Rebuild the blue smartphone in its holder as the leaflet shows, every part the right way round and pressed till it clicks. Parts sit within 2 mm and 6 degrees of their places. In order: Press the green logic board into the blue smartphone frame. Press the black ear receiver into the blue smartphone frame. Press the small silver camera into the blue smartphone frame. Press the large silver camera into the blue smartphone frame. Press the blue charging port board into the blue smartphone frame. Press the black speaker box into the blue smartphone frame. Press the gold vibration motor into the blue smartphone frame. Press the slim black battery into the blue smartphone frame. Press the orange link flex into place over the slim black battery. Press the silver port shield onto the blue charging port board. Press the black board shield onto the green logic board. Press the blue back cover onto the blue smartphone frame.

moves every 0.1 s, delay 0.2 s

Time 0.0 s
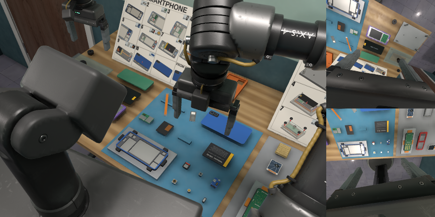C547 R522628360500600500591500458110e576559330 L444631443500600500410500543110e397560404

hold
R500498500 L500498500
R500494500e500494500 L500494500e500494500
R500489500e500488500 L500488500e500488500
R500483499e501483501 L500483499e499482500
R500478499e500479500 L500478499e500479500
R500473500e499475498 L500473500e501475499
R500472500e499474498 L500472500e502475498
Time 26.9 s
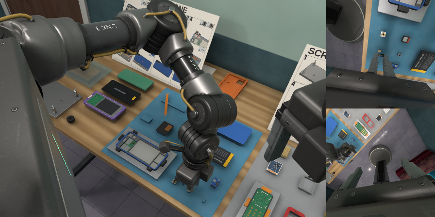C547 R541578290500600500543500410110e563509232 L518687355501600500560500580015e496592406

L452500541500499501500
L453501541
L453502541
L453503540e434490522
L455504539
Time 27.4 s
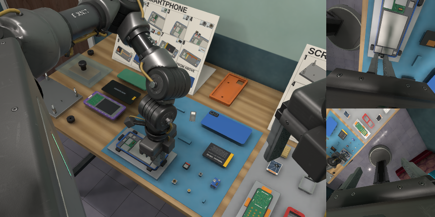C547 R541578290500600500543500410110e563509232 L494687375500600500559500581015e469589424

L459505536
L467505528500499500500
L476504519
L488504511
L495505505
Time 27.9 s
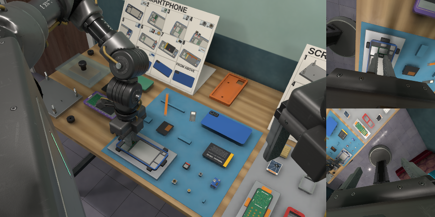C547 R541578290500600500543500410110e564509232 L473689394500600499558501581015e438585431

L499504501
hold
hold
hold
L501500500
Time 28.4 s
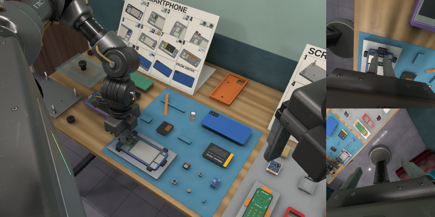C547 R541578290500600500543500410110e564509232 L469691397500600500558501581015e433585431

L501501500
L501502500
L500502499
hold
L500501500501500500505
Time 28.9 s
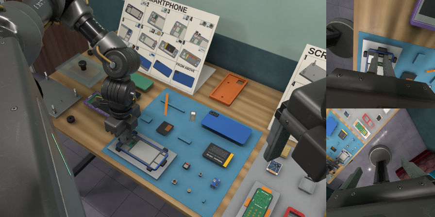C547 R541578290500600500543500410110e563509232 L470691397500600500558501581015e433585431

hold
hold
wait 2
L500498499
L500497499
L500496500
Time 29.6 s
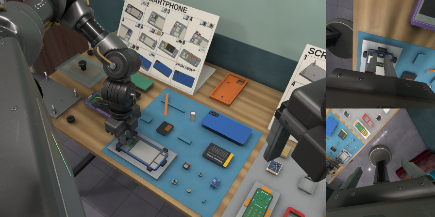C547 R541578290500600500543500410110e563509232 L470691397500600500558500581020e434585431

L500496500
L500497500
hold
hold
L499499501500500500480
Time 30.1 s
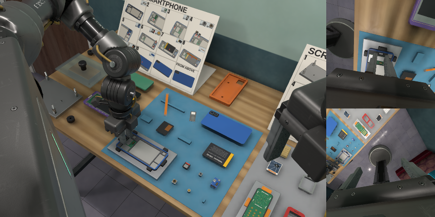C547 R541578290500600500543500410110e564509232 L470690396500600500558500581020e433585431

L498500501
L499501500
L499503500
L500504500
L500504500
L500504500
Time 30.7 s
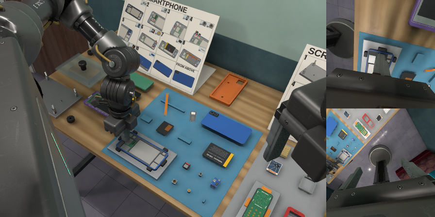C547 R541578290500600500543500410110e564509232 L469690397500600500558500581000e433585431

L500504500
hold
hold
L500503500499500500500
hold
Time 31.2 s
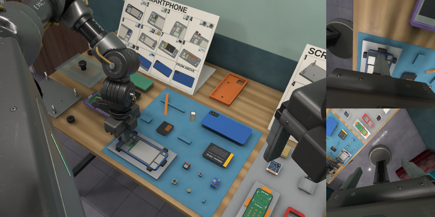C547 R541578290500600500543500410110e564509232 L469691397500600501558500581000e433585431

hold
hold
L500497500
L501492499500502500517
L508490496500506500500
L517493490500513500500
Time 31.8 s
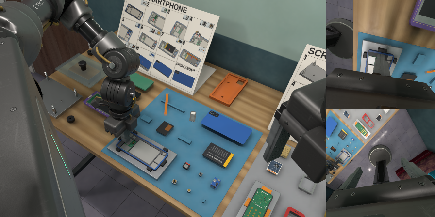C547 R541578290500600500543500410110e564509232 L469691397500600500558500581000e433585431

L530494483500523500500e540501498
L541495477500532500500e555501495
L550495474500539500500
L552496472500542500500
L555497470500544500500
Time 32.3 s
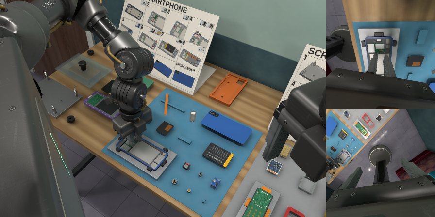C547 R541578290500600500543500410110e563509232 L480687391500600500580500560017e446585431

L555499469500544500500
L555501469500544500500e562500471
L553503470500542500500e557500468
L549504473500539499500e548500469
L542505477500534499500
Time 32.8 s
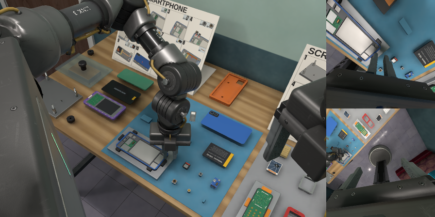C547 R541578290500600500543500410110e563509233 L507687376499600500599501489017e478586420

L531504483500525499500
L519503490500515500500
L508501496500507500500
hold
L500500500
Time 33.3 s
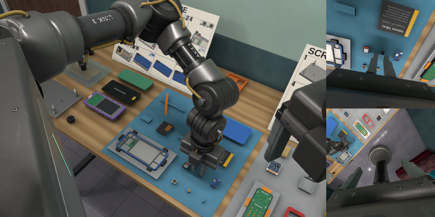C547 R541578290500600500543500410110e563509232 L526689366499600500581500441017e496587407

hold
hold
L500505500500498499500
L500510500
L500512500500498500500
L500509499
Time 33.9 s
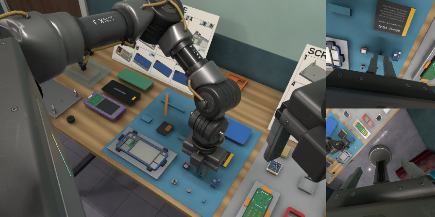C547 R541578290500600500543500410110e563509232 L527690366500600500581500441017e496587407

L500505499
L500503500
hold
hold
hold
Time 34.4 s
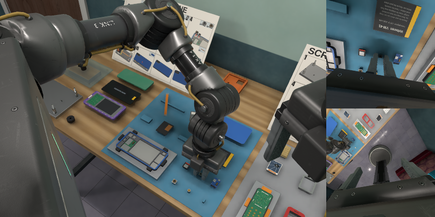C547 R541578290500600500543500410110e563509232 L527694366500600500581500442017e496590406

L500500500500500500497
L500500499500500500496
L500500499500500500508
L500500500500500500497
hold
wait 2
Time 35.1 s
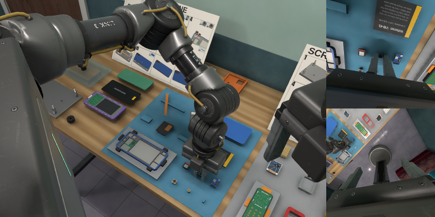C547 R541578290500600500543500410110e563509232 L527694365500600500581500442015e496590406

L500499500500500500497
hold
hold
hold
L499498500
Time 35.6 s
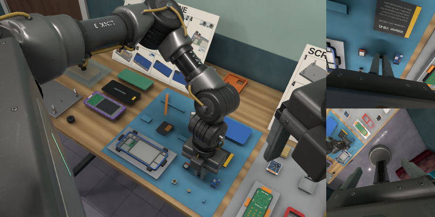C547 R541578290500600500543500410110e563509232 L527694366500600500581500442009e496590406

L500494500
L500490500
L500489499
L500490500
L500493500
hold
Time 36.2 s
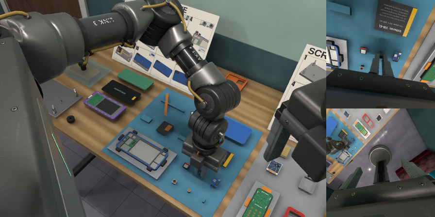C547 R541578290500600500543500410110e563509232 L527690365500600500581500442009e496588407

hold
hold
L494499504
L486498509
L473496518
L461495525e467491527
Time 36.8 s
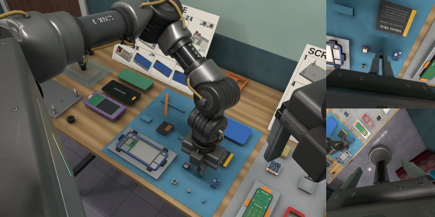C547 R541578290500600500543500410110e563509232 L525688366500600500581500442009e496587408

L450495533
L444496537
L440499540500499500500
L441501539
L444503537
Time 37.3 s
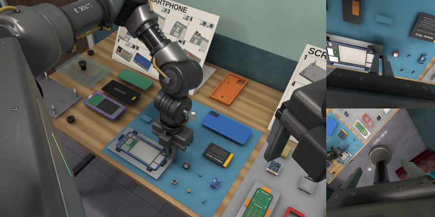C547 R541578290500600500543500410110e564509232 L503686381500600500581500442009e477583421

L448505534e438494514
L458506527
L471505519
L485506510
L494506504
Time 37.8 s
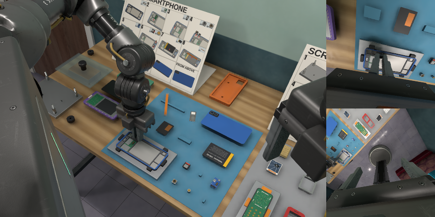C547 R541578290500600500543500410110e564509232 L478688398500600500582500442009e444581431

L500504501
hold
hold
hold
L499501500
hold
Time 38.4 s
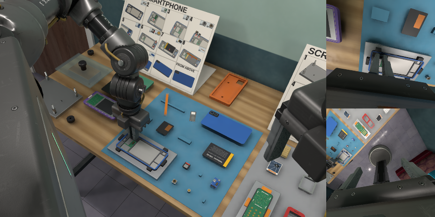C547 R541578290500600500543500410110e564509232 L475690400500600500582500442009e439582432

L499502499
L500502499
hold
L500501500500500500505
hold
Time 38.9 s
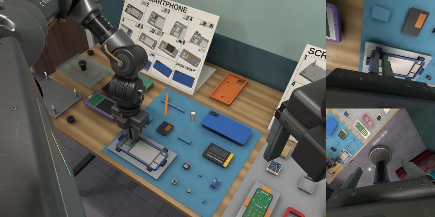C547 R541578290500600500543500410110e564509232 L475691399500600500582500442009e439582432

hold
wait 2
L500498500
L500496500
L500495500
L500496500
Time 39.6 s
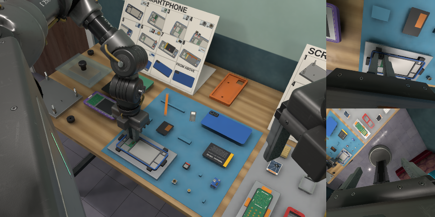C547 R541578290500600500543500410110e564509232 L475691400500600500582500442014e439582432

L500497500
hold
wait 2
L500500499500500500486
hold
hold
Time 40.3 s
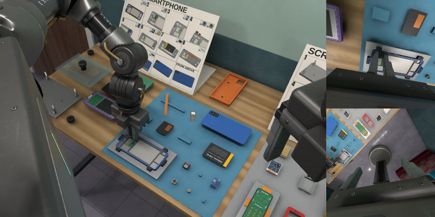C547 R541578290500600500543500410110e564509232 L475690400500600500582500442014e439581432

hold
hold
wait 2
L500501500
L500503500
L500504500
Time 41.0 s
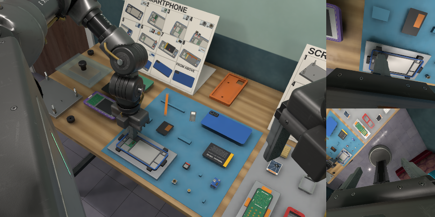C547 R541578290500600500543500410110e564509232 L475690399500600500582500442000e439581432

L500504500
L500504500
L500503500
hold
hold
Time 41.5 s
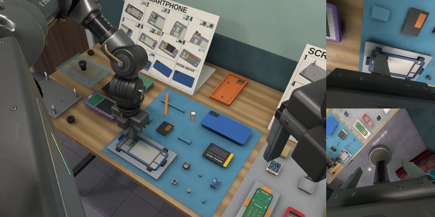C547 R541578290500600500543500410110e564509232 L475691399500600500582500442000e439582432

hold
L500498500
L501493499500500500520
L505492493
L511493485
L521495475
L529495466e550504492
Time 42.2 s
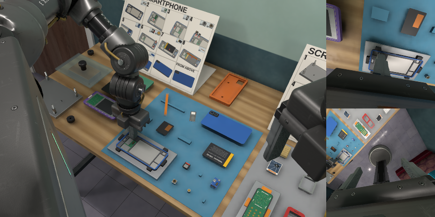C547 R541578290500600500543500410110e564509232 L476689399500600500582500442000e440581432

L535496459500501500500e562505486
L538497455
L538499453500501501500
L537501453500501501500
L534503457500501500500
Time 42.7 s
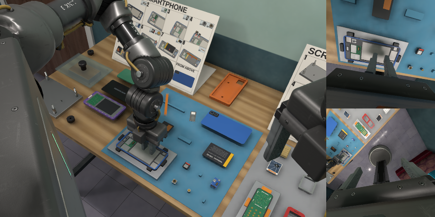C547 R541578290500600500543500410110e563509232 L492687379500600500581500442020e471585424

L530504463
L522504474e531504478
L513503484500501500500
L506501492
hold
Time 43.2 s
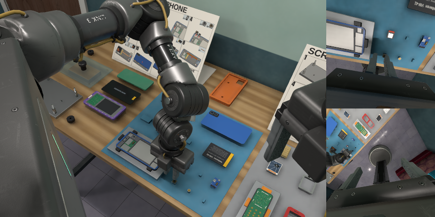C547 R541578290500600500543500410110e563509232 L506689362500600500581500441020e489589412

L500500500
hold
hold
L500505500500499500500
L500511500
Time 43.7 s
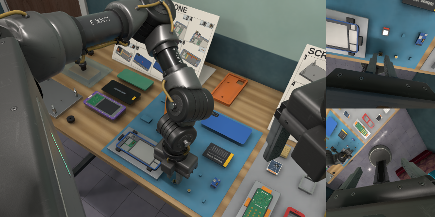C547 R541578290500600500543500410110e563509232 L508689360500600500580500440020e492589410

L499512500
L499509501
L500505500
L500503500
hold
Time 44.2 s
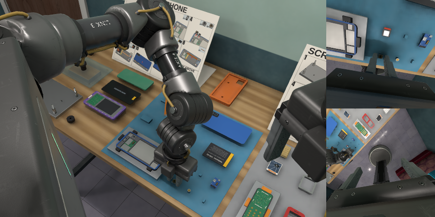C547 R541578290500600500543500410110e564509232 L507693360500600500581500441020e491592410

hold
L500500500499500500497
L500500500499500500508
hold
L500500500500500500497
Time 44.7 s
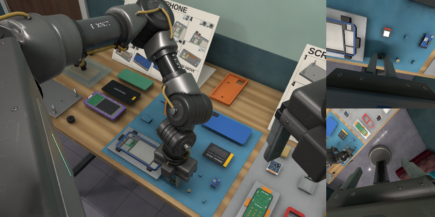C547 R541578290500600500543500410110e564509232 L508694360500600500581500441017e491592410

hold
hold
L500500500500500500497
hold
L499499500
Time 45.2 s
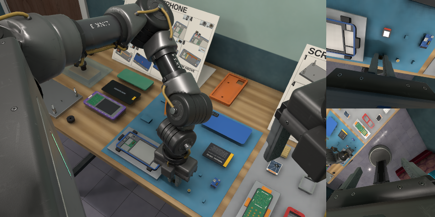C547 R541578290500600500543500410110e563509232 L508694360500600499581500441013e491592410

L499498500
L500496500
L500492500
L500489500
L500489500
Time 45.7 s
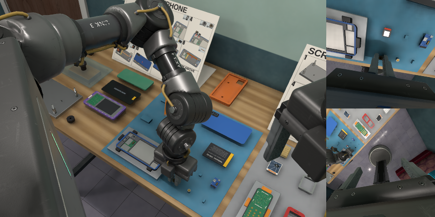C547 R541578290500600500543500410110e563509232 L507693360500600499581500441013e491592410

L500492500
L500495499
hold
hold
hold
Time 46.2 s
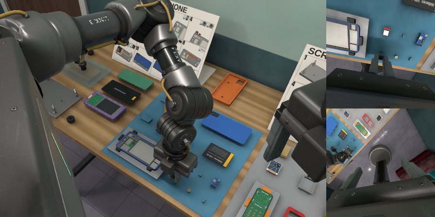C547 R541578290500600500543500410110e563509232 L507689360500600499581500441013e491589411

L496499505
L491498511
L482497522500499500500
L474496532
L465496542e450488531
L461497547
